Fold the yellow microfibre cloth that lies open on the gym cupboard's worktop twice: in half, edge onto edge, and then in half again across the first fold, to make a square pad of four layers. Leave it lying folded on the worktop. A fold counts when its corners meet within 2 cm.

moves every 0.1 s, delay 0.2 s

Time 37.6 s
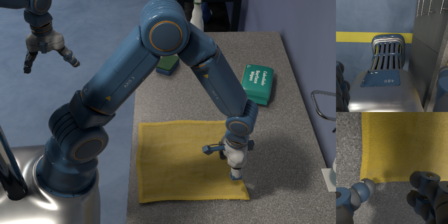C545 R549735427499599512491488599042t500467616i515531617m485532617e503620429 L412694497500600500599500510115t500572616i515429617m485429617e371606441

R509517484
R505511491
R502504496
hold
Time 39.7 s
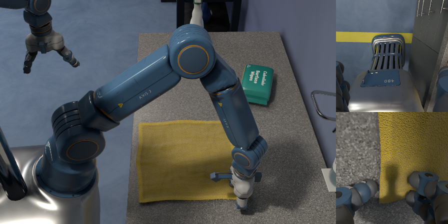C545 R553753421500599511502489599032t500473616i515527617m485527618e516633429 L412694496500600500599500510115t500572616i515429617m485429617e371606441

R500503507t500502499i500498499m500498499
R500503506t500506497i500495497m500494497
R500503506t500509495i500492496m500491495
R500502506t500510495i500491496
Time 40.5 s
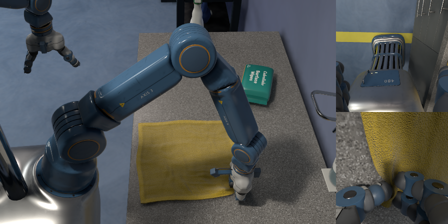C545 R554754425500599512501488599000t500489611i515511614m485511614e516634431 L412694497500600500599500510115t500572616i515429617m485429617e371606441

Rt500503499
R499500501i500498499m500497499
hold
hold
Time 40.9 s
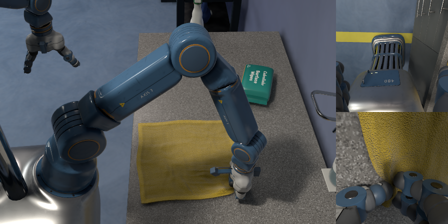C545 R554754426500599512501488599000t500489612i515511614m485511614e516634431 L412694497500600500599500510115t500572616i515429617m485429617e371606441

R500493501t500503498
R500483504
R499474507499500500500
R499469511498500500500
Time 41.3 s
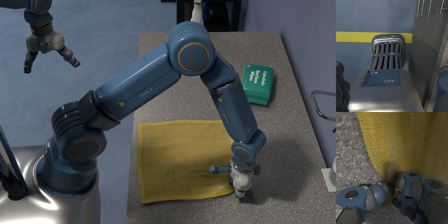C545 R553751427500599512501488599000t500490612i515511614m485511614e514631431 L413694497500600500599500510115t500572616i515429617m485429617e371606441

R498464518495499500500
R497462526492499499500
R496465535490498499500
R495471542488498500500e475490527
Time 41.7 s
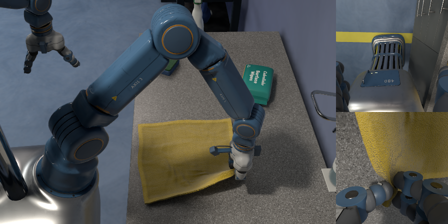C545 R552735435501600505500495600000t500490612i515511614m485511614e503621436 L413694497500600500599500510115t500572616i515429617m485429617e371606441

R495481547487499500500e480500535
R495491551487498500500e485509540
R495501552487498500500m500497499e488518545
R494510551488498500500e491526547
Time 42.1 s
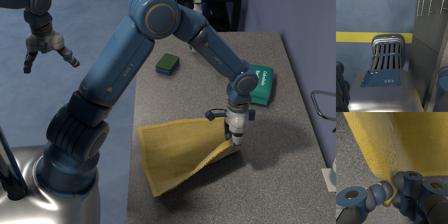C545 R550726455501599486497514599000t500490612i515511614m485510614e494620450 L412694497500600500599500510115t500572616i515429617m485429617e371606441

R494519547489498500500
R495526542491499500500
R496529534494499500500i500498499
R497529526496499500500 L500499499
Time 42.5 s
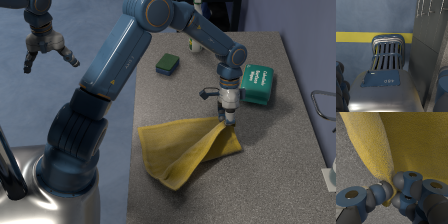C545 R548732474502596471495529595000t500489612i515511614m485510614e491630465 L412694497500600500599500510115t500572616i515429617m485429617e371606441

R497527519
R498524514
R499519511
R500514507
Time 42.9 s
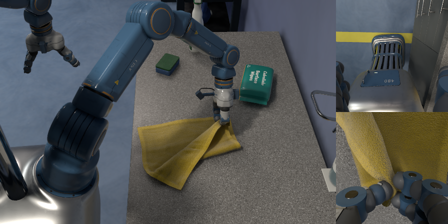C545 R546745485502594465494535594000t500489612i515510614m485510614e491644476 L412694497500600500599500510115t500572616i515429617m485429617e371606441

R500508503
hold
hold
hold
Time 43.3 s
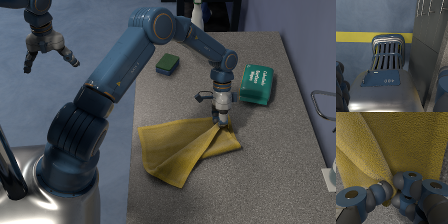C545 R546750488502594466494534594000t500489612i515510614m485510614e492650479 L412694497500600500599500510115t500572616i515429617m485429617e371606441

hold
R499500505
R498500509
R499500507
hold
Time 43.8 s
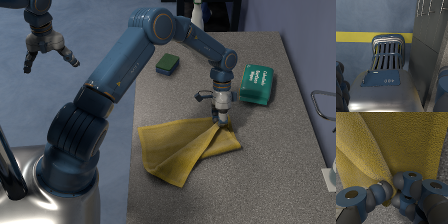C545 R546750490502594466494534594000t500489612i515510614m485510614e491651479 L412694497500600500599500510115t500572616i515429617m485429617e371606441

hold
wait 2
R500499500
R500499501t500497500i500504501m500503500
R500500502t500486503i500514503m500514503
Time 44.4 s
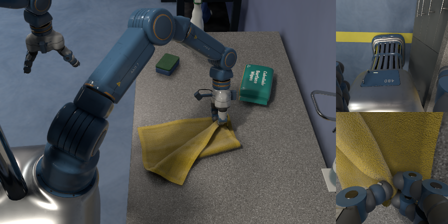C545 R546750491502594466494534594000t500489612i515510614m485510614e491651479 L412694497500600500599500510115t500572616i515429617m485429617e371606441

R499499503t500479504i500520504m500521503
R499494505t500481503i500518503
R498488507
R494479501500499501500
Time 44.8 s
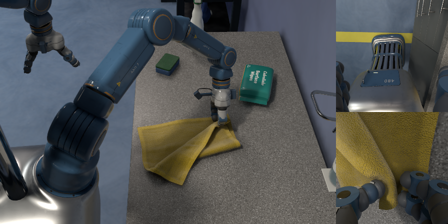C545 R545749492502594466494534594029t500473616i515525617m484524617e491651480 L413694497500600500599500510115t500572616i515429617m485429617e371606441

R489472491501497502500t500497500
R483472477504491504500e490459480
R478476465507485507500e493452469
R476482459509480509500
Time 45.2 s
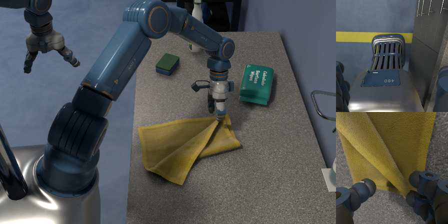C545 R542740490502595468489532594041t500468616i515531617m484531617e489644477 L413694497500600500599500510115t500572616i515429617m485429617e371606441

R475488457510477509500
R475493457511476508500
R475497458511475508500
R475500457511475507500
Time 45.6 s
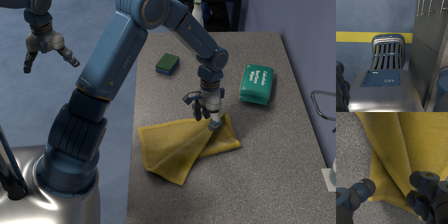C545 R530733470497599484452513587041t500467616i515531617m484531617e488619454 L413694497500600500599500510115t500572616i515429617m485429617e371606441

R476502456511476505500
R476506457511478504500
R477509460510480503500
R480511465507484502500
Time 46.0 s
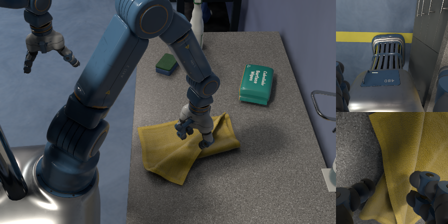C545 R520733453493600498426496567042t500467616i515531617m484531617e490613438 L412694496500600500599500510115t500572616i515429617m485429617e371606441

R483513471505489502500
R486514478
R490513484500498500500
R495508491500499500500
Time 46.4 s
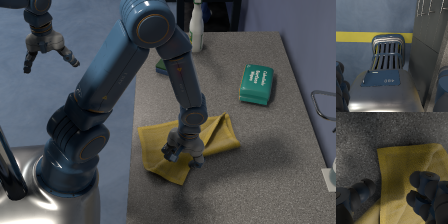C545 R511739437489599506414488550042t500467616i515531617m484531617e494612428 L412694496500600500599500510115t500572616i515429617m485429617e371606441

hold
hold
hold
R501508503500496500500
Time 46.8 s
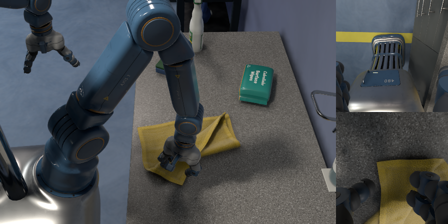C545 R510741435489599506414488549042t500467616i515531617m484531617e495613428 L412694496500600500599500510115t500572616i515429617m485429617e371606441

R502515505500493500500
R503516505500492500500
R502515504500493500500e515512500
R501514502500495500500
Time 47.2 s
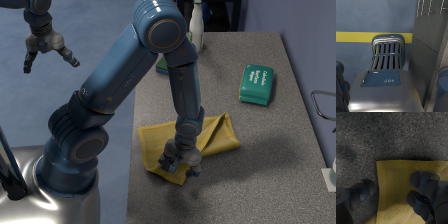C545 R511747437489599505410488541042t500467616i515531617m484531617e500617431 L413694497500600500599500510115t500572616i515429617m485429617e371606441

R501513501
R501511501500499500500
R500508501
R500504500
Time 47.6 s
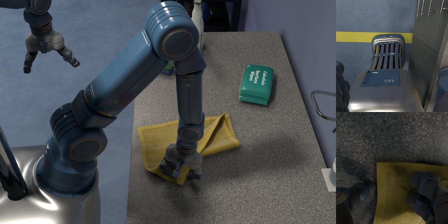C545 R511753437488599504408487537042t500467616i515531617m484531617e506622431 L412694496500600500599500510115t500572616i515429617m485429617e371606441

hold
hold
R497503501t500501501i500497500m500497500
R495503502t500507501i500491500m500492500e504503495
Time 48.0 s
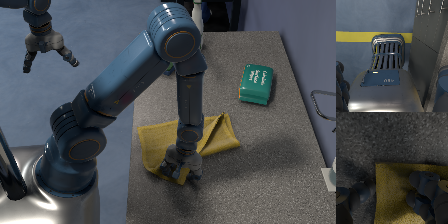C545 R512753437489599504408489537040t500468615i515531617m484531617e506623431 L412694496500600500599500510115t500572616i515429617m485429617e371606441

R494503503t500510501i500488500m500488500e504503495
R493503502t500511500i500488500m500488500e504503498
R493504502t500512500i500488500m500488500
R494504502t500505500i500494499m500494499
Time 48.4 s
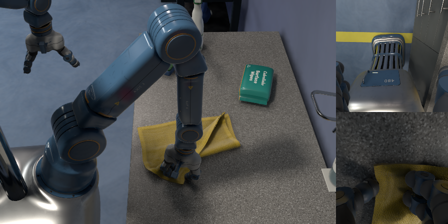C545 R510753438490599504408489537025t500475616i515522618m484522618e506623430 L412694496500600500599500510115t500572616i515429617m485429617e371606441

R493503502t500504500i500494499m500494499
R494503502t500500501i500498499m500498499
R494503502t500503498i500496498m500496498
R494503502t500507497i500493497m500494497
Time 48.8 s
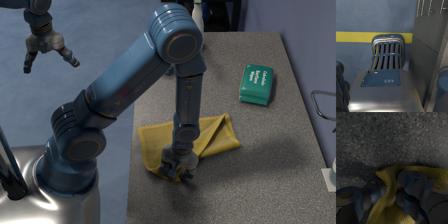C545 R508753439489599504408489537011t500482615i515515617m484515617e506623430 L412694496500600500599500510115t500572616i515429617m485429617e371606441

R495503502t500509495i500492496m500492496
R496502501t500507496
hold
Ri500497499
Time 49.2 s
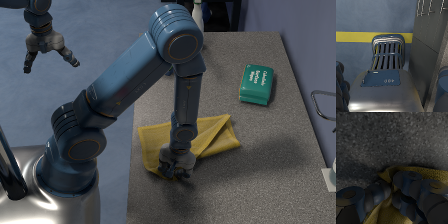C545 R506754439488599504408488537000t500489612i515509614m484509614e507623431 L412694497500600500599500510115t500572616i515429617m485429617e371606441

R500500500t500502499
hold
R500499501
R502493503
R503486507t500503499
R503481511498503499500e481485505
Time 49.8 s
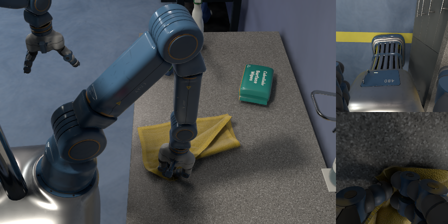C545 R506754440488599504408488537000t500489612i515508614m484508614e507623431 L412694496500600500599500510115t500572616i515429617m485429617e371606441

R502479513496507498500i500498499m500498499e476483509
R501479515494511498500e475485513
R499481517492513498500i500497498m500497499e476487514 L500500500
R498484518491514497500
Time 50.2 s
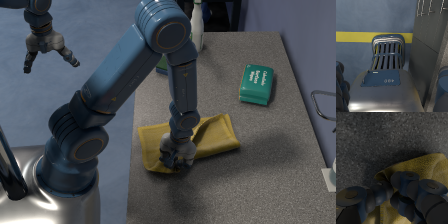C545 R507746444490599502410490542000t500490612i515508614m484508614e498617433 L412694496500600500599500510115t500572616i515429617m485429617e371606441

R496486520492515496500
R494488520492516495500
R493491519492516495500
R492494519492516495500t500503499
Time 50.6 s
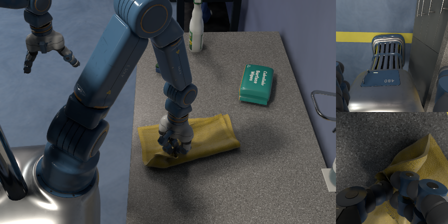C545 R506739452494599491421500561000t500490612i515507614m484507614e489612439 L412694497500600500599500510115t500572616i515429617m485429617e371606441

R491496519492515494500
R489498519492515493500
R489500519493515493500t500503498i499497499m500498499
R488503518493515493500
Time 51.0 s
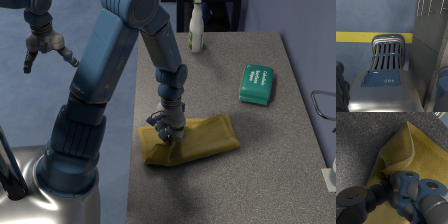C545 R502736461500598478440517578000t500490612i516507614m484507614e479613451 L413694497500600500599500510115t500572616i515429617m485429617e371606441

R487505518493515493500
R486508518494514492500i499496499m500497499
R485510517494513492500
R485512515494512493500
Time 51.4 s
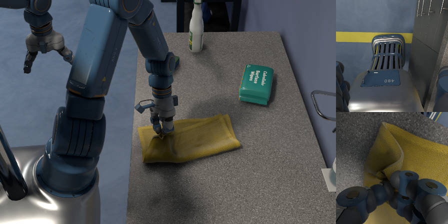C545 R497737470504594467462532587000t500491612i516507614m484506614e470618464 L413694497500600500599500510115t500572616i515429617m485429617e371606441

R485514514495511494500
R486517512498506496500
R486518510500502499500
R489516508
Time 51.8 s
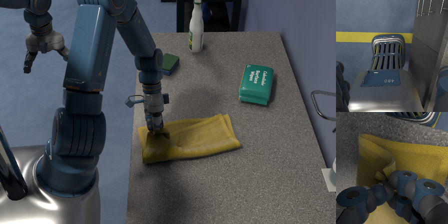C545 R491742476508591459481542589000t500491612i516505615m484505613e463624473 L412694497500600500599500510115t500572616i515429617m485429617e371606441

R492512505500500500500
R495507502
hold
hold
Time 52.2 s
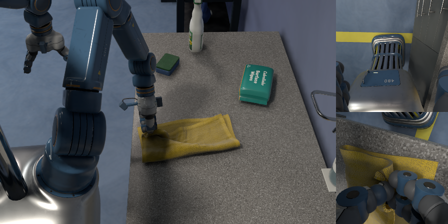C545 R485750480508590458483543589000t500491612i516505615m484505613e459630479 L413694497500600500599500510115t500572616i515429617m485429617e371606441

hold
hold
R498501504
R496502509
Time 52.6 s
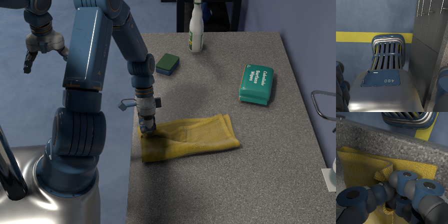C545 R485750480508591458483542589000t500491612i516505615m484505613e459630479 L412694497500600500599500510115t500572616i515429617m485429617e371606441

R496502510
R496501508
R497501505
R499500501
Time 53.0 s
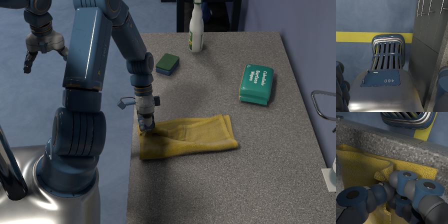C545 R484751483508591458483542589000t500491612i516505615m484505613e458632481 L412694497500600500599500510115t500572616i515429617m485429617e371606441

hold
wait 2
R500500501i499498500m501499500
Rt500497501i499503501m501505502
R500500501t500486504i499516503m501516504
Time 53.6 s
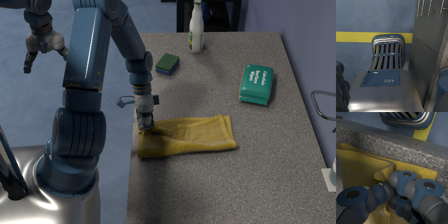C545 R483751484508591458483542589000t500491612i516505615m484505613e458632481 L412694497500600500599500510115t500572616i515429617m485429617e371606441

R499499503t500479504i499524503m500525504
R499494506t500479503i500521502m500520502
R501488509i500517501m500517501
R508480509501502499500
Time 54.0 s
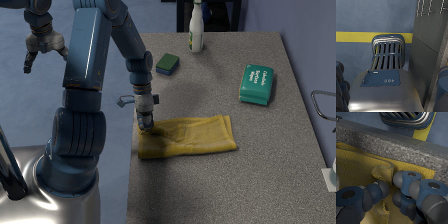C545 R483751485508591458483542589018t500478615i515518617m485519617e458632481 L412694497500600500599500510115t500572616i515429617m485429617e371606441

R516474508502505499500e503486488
R527473504504513497500m500503500e509486486
R534477501506521494500
R537483499508524494500
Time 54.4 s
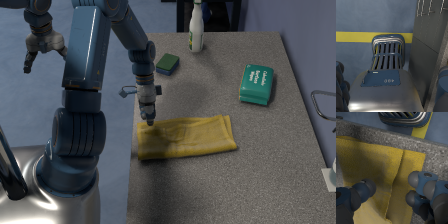C545 R488741489507592460489540591041t500468616i515530618m485531617e460626476 L412694497500600500599500510115t500572616i515429617m485429617e371607441

R536488498508525495500
R534491497507526495500
R533494497507526495500
R532496497507526496500
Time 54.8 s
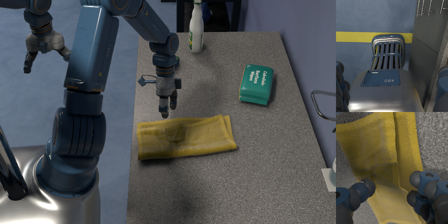C545 R502734489502595468522530593042t500467616i515531618m485532617e466623471 L412694497500600500599500510115t500572616i515429617m485429617e371607441

R532497497506526497500
R532499497506527498500
R532500497506527499500
R533501497505526500500
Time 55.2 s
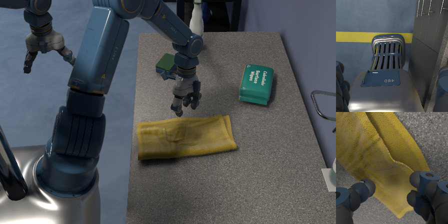C545 R519732488496598480564518575042t500467616i515531618m485532617e477625469 L412694497500600500599500510115t500572616i515429617m485429617e371607441

R534504497504526500500
R536506497504526500500
R536508497504524501500
R534511497503520501500
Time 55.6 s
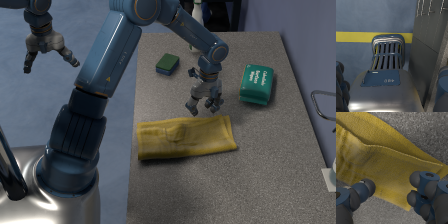C545 R532733487491599488586514548042t500467616i515531618m485532617e484629469 L412694497500600500599500510115t500572616i515429617m485429617e371607441

R531513498502515501500
R526514499502508501500
R519513499
R510507499
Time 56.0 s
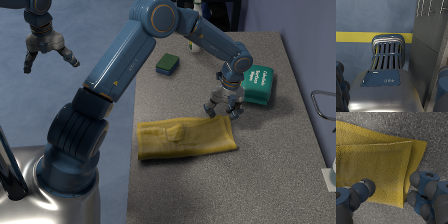C545 R547738486486599496597514520042t500467616i515531618m485532617e495639470 L412694497500600500599500510115t500572616i515429617m485429617e371607441

R503502500500500499500
hold
hold
R489497498501494500500e491491502
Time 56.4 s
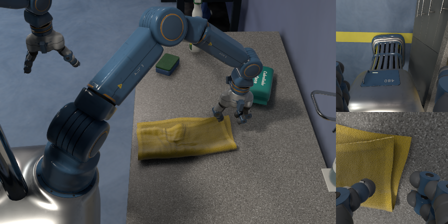C545 R553742486486599498597514518042t500467616i515531618m485532617e499644470 L413694497500600500599500510115t500572616i515429617m485429617e371607441

R477494498502488499500e485480499
R470492498503482498500e484473494
R466493498504477498500
R466494498504474498500
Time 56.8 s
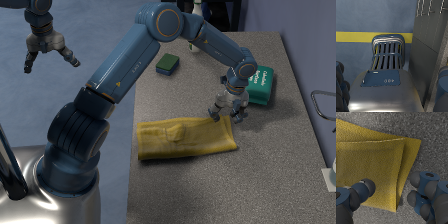C545 R546740486488599498595512530042t500467616i515531618m485532617e494637469 L413694497500600500599500510115t500572616i515429617m485429617e371606441

R467495498503473498500
R467496498503472498500
R467497498503472498500
R468497499503473498500
